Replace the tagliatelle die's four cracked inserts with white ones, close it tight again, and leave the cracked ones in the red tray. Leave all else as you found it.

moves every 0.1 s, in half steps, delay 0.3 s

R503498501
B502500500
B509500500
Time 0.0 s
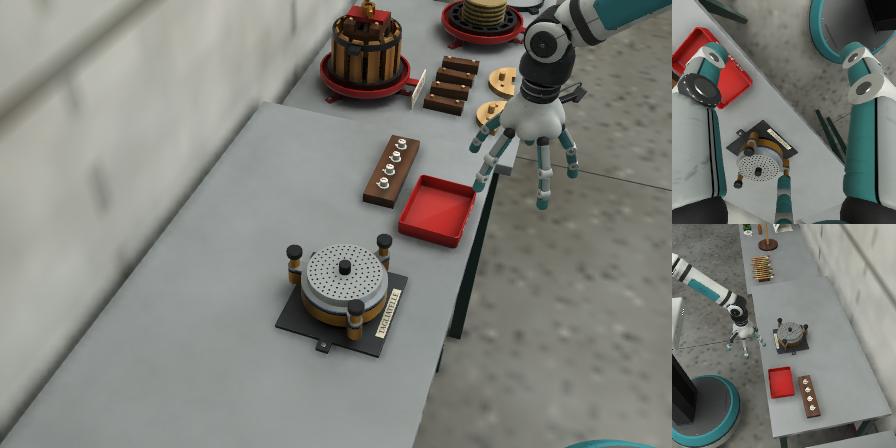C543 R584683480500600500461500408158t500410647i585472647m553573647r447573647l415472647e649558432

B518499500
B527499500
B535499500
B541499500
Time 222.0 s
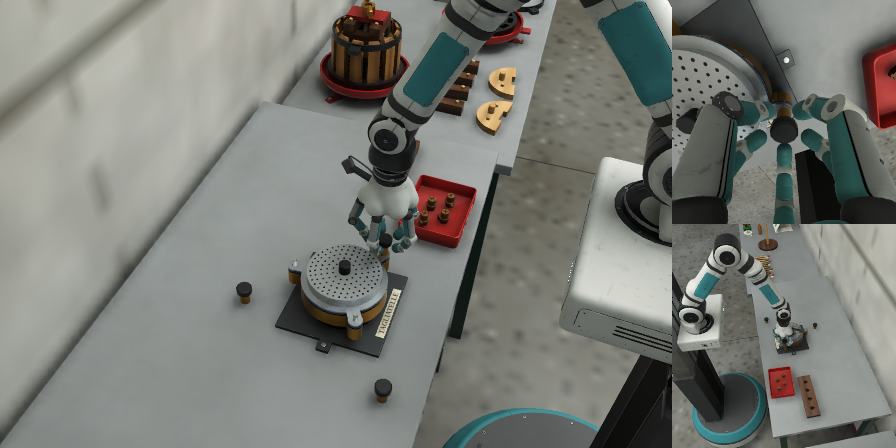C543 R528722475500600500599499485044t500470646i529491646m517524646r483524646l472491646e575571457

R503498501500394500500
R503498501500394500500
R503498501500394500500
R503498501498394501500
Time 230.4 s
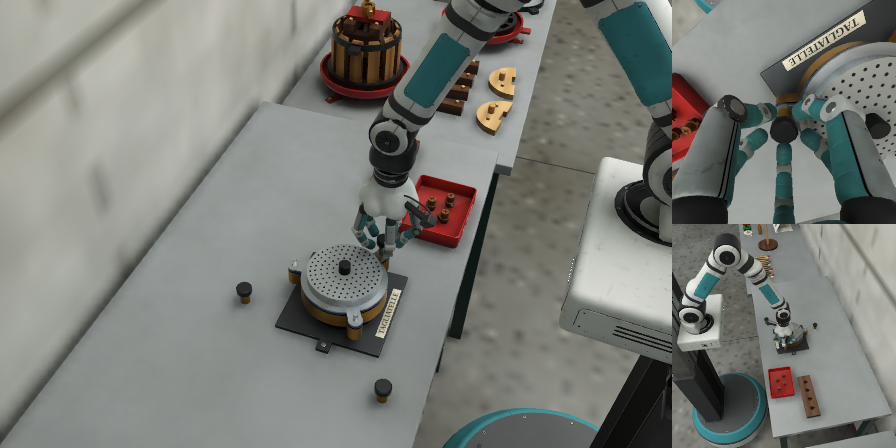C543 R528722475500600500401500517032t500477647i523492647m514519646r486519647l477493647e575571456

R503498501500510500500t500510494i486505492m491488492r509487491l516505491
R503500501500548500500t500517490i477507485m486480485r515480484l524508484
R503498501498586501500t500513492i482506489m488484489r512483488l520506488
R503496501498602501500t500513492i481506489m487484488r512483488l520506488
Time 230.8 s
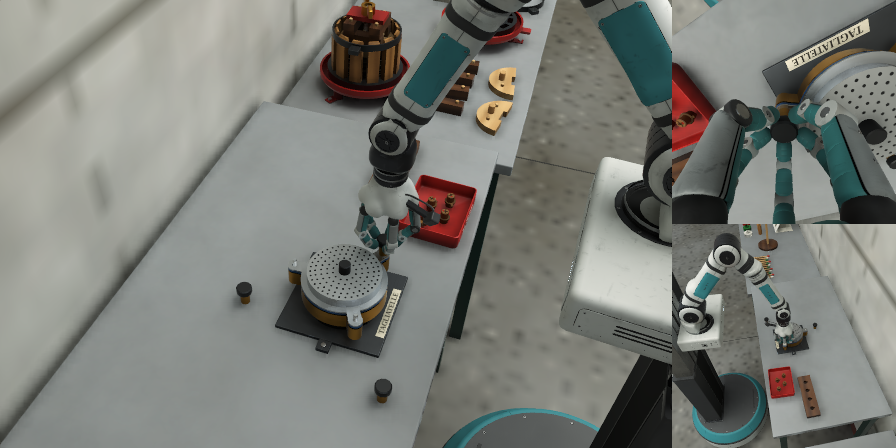C543 R528722475500600501402500519026t500479646i520493646m512517646r488517646l480494646e575571456

R502496499500604500500t500515491i479508487m486482486r513481486l523507486
R502496499500606500500t500517490i476508485m484480484r515479484l525508484
R503496501500606500500t500518489i475509483m484479482r516477482l526508482
R503496501500606500500m484479483
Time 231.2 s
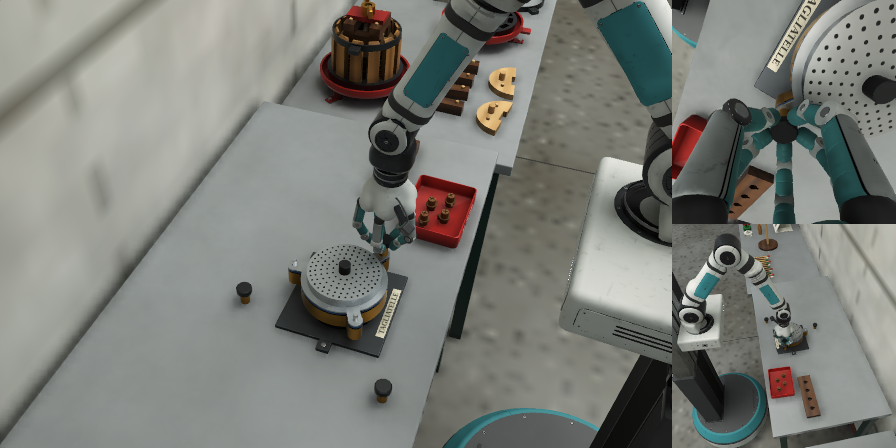C543 R528723475500600500436500577024t500480645i519494645m512516645r489516646l481494646e574571457

R503496501500606500500r515478483
R503496501501606502500
R503496501501604502500
R503496501500604500500
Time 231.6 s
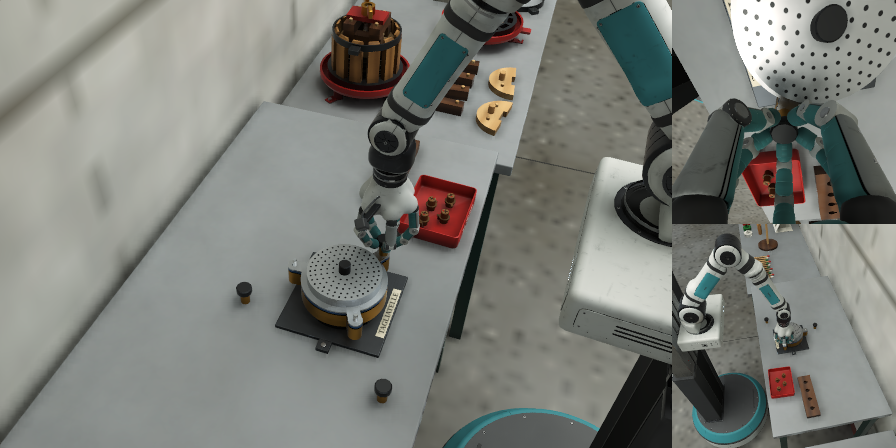C543 R528723475501600500510500600024t500480645i519494645m512516645r489516645l481494646e574571457

R503496501500606500500
R503496501500606500500
R503496501500606500500t500513493i482506489m488485489r511484489l519506489
R503496501500606500500t500504498i494502497m496495497r503495497l506502497
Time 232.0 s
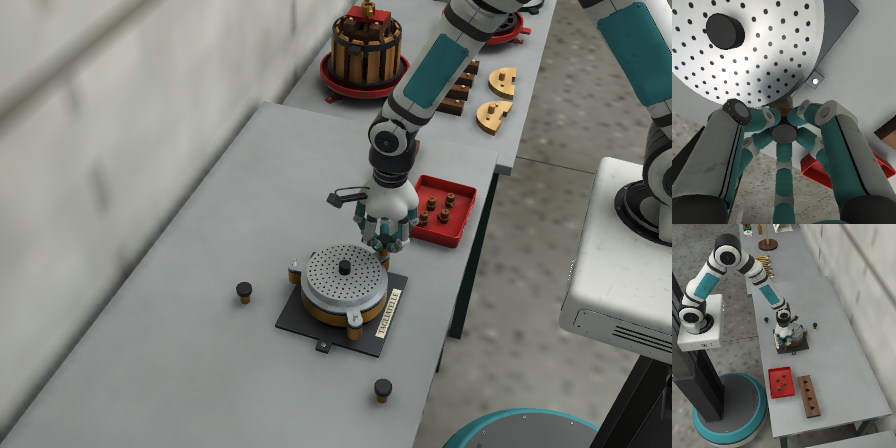C543 R528723475500600500577500564024t500480645i519494645m512516645r489516645l481494646e574571457

R503496501500596500500t500499500i501500500m500501500r499500500l499500500
R503496501500558500500
Rm500501500r499500500
Rt500500499i500500499r500500499l500499499
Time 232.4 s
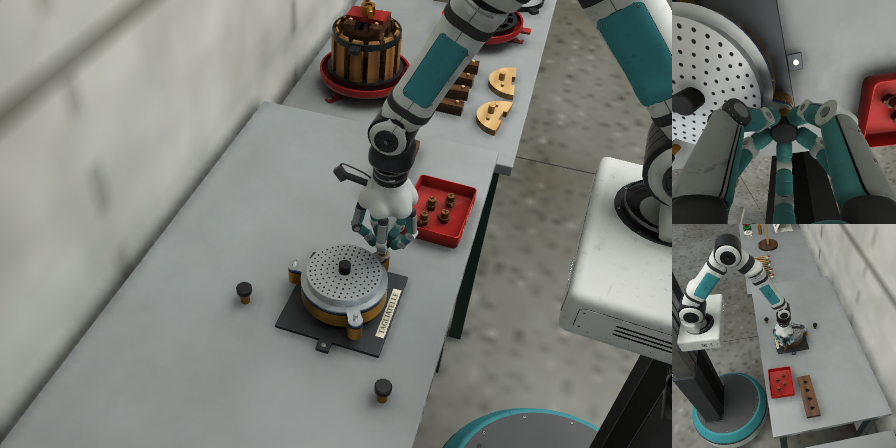C543 R528723475500600500600500493026t500479646i520493646m513517646r488517646l480494646e574571457

Rt500497499i503500499m501502499r498502499l498498499
Rt500492500i508498500m504507500r495507500l492497500
Rt500490501i510497501m505508501r494508501l490497501
R503488501t500493501i507498501l493498501
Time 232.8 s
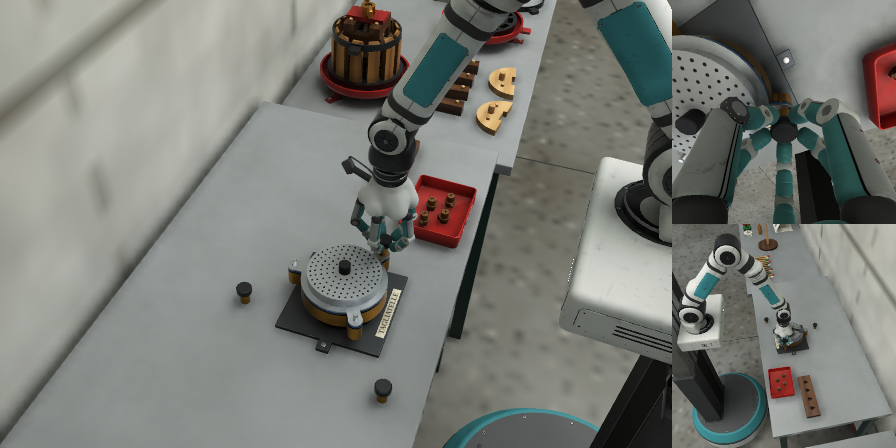C543 R528723475500600500599499485029t500477645i521493645m514518646r487518646l479493646e574571457

R503470501500494500500t500497501r498503501
R496454497500478500500r499501500
R484446495500456500500
R464454492500432500500i500500501
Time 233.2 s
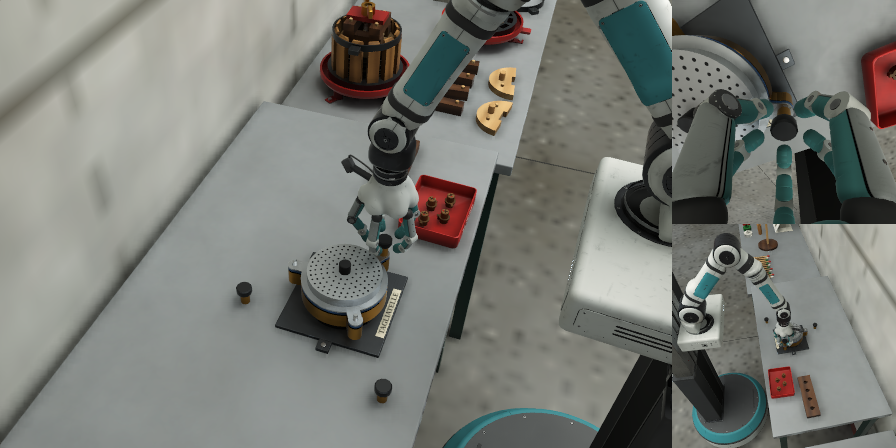C543 R528720475500600500599499487047t500468646i530490646m518525647r482526646l470490646e576570456

R446468487500414500500
R434484485500406500500
R431492484498404501500
R430494482498404501500
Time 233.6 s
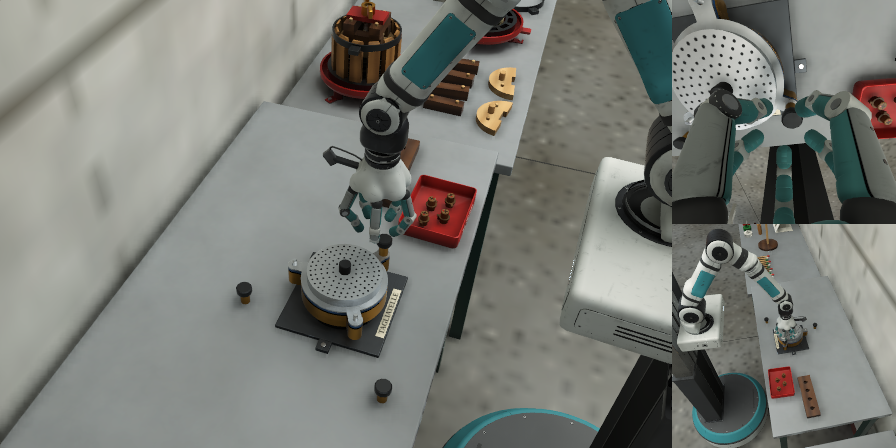C543 R520711473500600500594499533048t500468647i530490647m518526647r481526646l470490646e579567452

R431496484500404500500
R431498484500404500500
R431498484498404501500
R431498484499404503500
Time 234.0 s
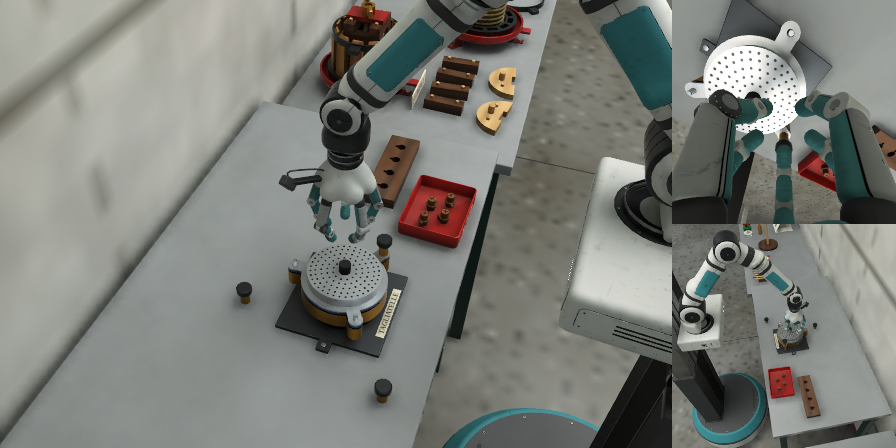C543 R505710470501600500550499587048t500468647i530490647m518526647r481526646l470490646e571572451

R431498484499404503500
R432498481500404500500
R431498484500404500500
R431502484498402501500
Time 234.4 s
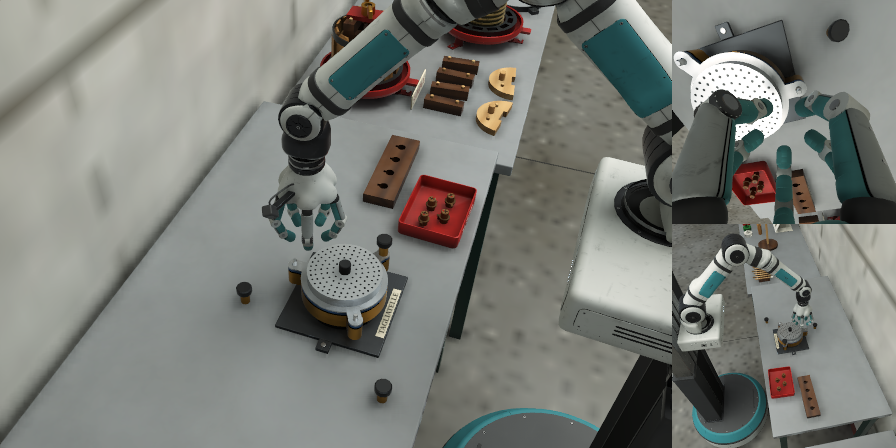C543 R489710466500600500480500598048t500468647i530490647m518526647r481526646l470490646e563579449

R431504484498402501500
R434512485499404503500
R438522485501404502500
R453540488501410502500
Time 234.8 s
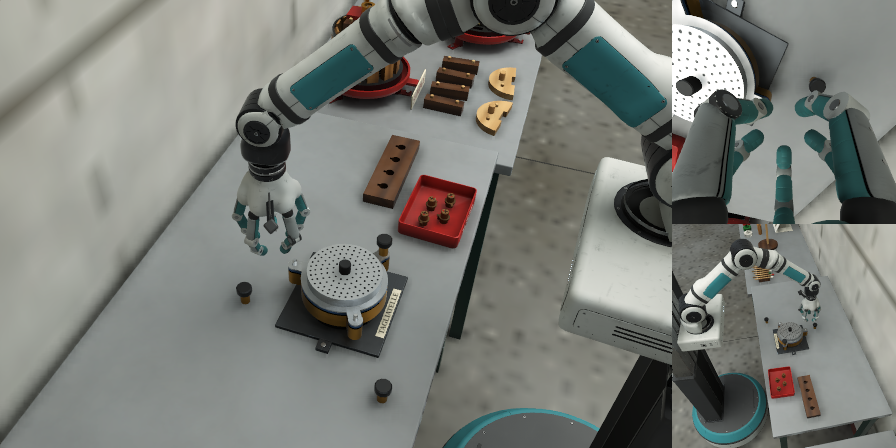C543 R473710462501600500420501560048t500468647i530490647m518526647r481526646l470490646e555589448

R474560493498420501500
R493566499498440501500
R501556502501468502500
R503536501
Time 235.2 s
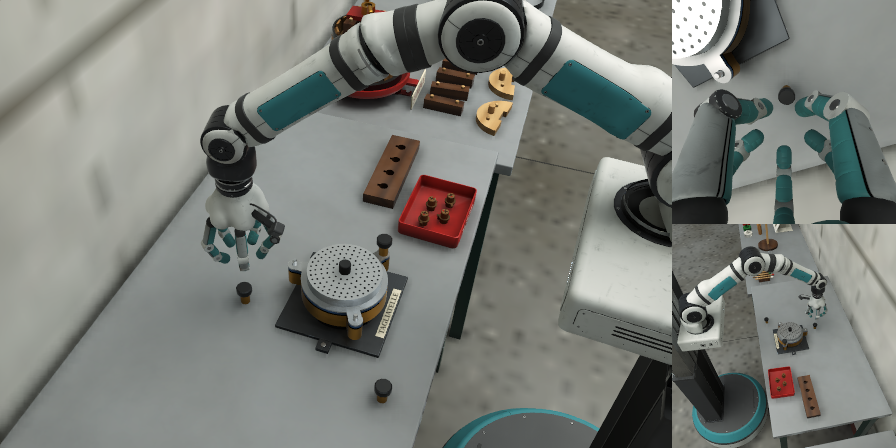C543 R463719460501600500400501499048t500468647i530490647m518526647r481526646l470490646e548601447

R504514500
hold
hold
hold
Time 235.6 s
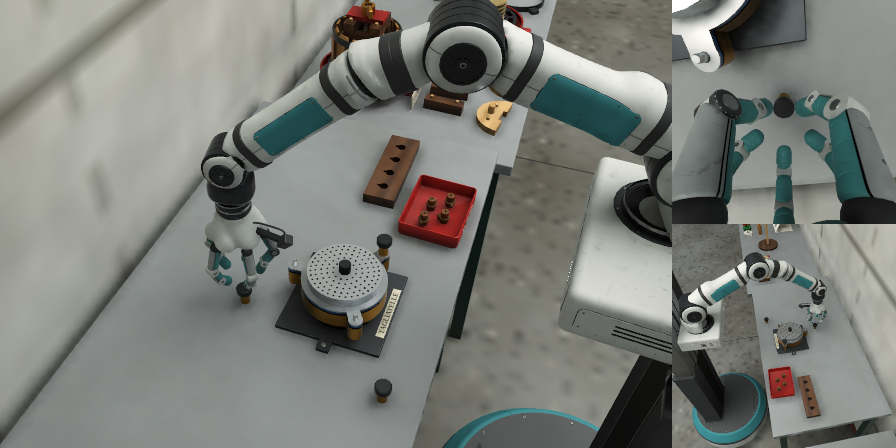C543 R463728460500600500401500484048t500468647i530490647m518526647r481526646l470490646e545606447

hold
R503512501
R503528501t500502500i497501500m499498500r501499500l501500500
R503542501t500505500i494502500m497496500r503496500l505501500
R503546501t500508500i491503500m495493500r505493500l508503500
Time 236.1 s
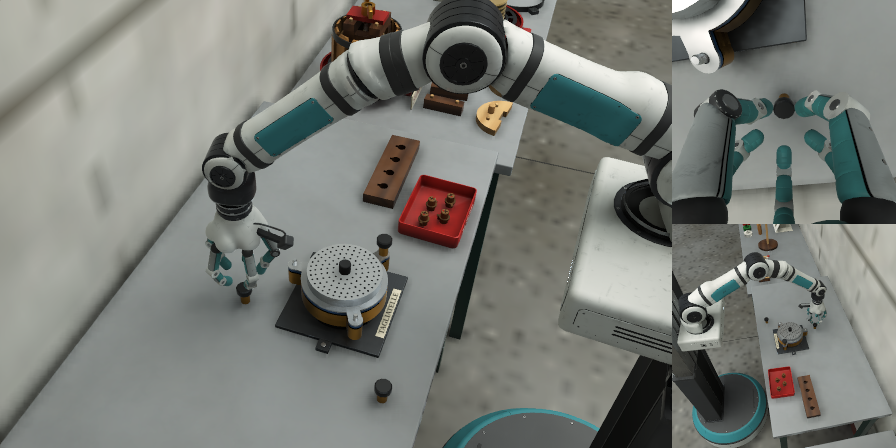C543 R463729460500600500401500485048t500468647i530490647m518526647r481526646l470490646e545607447

R503538501t500510500i494502499m494491500r506491500l510504500
R503526501t500505500i494502499m497496500r503496500l505502500
Rt500505500i495502500m497495500r503496500l505502500
R503502501t500504498i494502497m496495497r503495497l506502497
